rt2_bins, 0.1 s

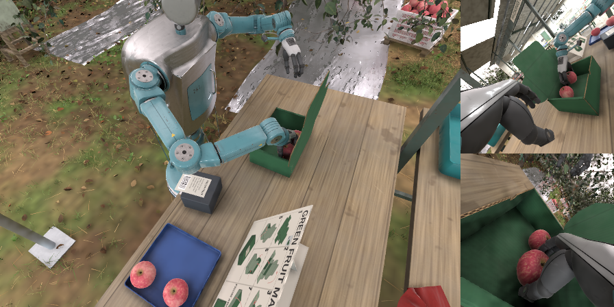R 591 -97 52, 20 -3 -98, 20 98 1, 61, tips 15 5 125, 22 82 125, 4 80 125. L 495 208 203, 24 -23 -94, -68 65 -33, 59, tips 15 -10 124, 22 -84 125, 4 -84 125. Base. Camera 698 -720 810, -32 54 -78, 89 44 -6

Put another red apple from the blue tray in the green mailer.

0 129 128 124 128 128 128 131 129 126 128 128 129 129 129 130 129 128 128 128 128 128 128 97 128 128 128 128 128 128 128 128 128 128 128 128
